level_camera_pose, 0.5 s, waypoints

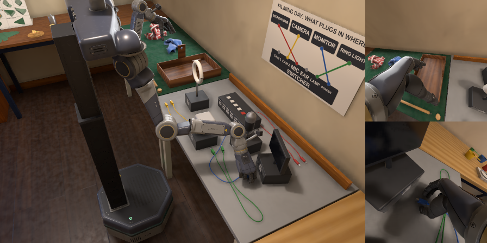R 290 990 733, 11 99 11, 29 7 -95, 30, tips 15 24 124, 24 69 125, 6 69 125, -10 40 66, -21 39 59. L -95 650 1513, 36 91 -21, -51 0 -86, 96, tips 15 12 123, 21 -106 124, 4 -106 125, -13 -107 122, -28 -104 102. Base. Camera 1011, -1 67 75, 100 1 0
R572748433511599511529507405030t500500500i500500500m500500500r500500500l500500500 L476662628536591479449500414096t500500500i500500500m500500500r500500500l500500500 B500500500

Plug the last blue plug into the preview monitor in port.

R574742431511598519535514407009t501517496i499490498m500491498r500500499l500500499 L476662628537590478448500415096 B501500500
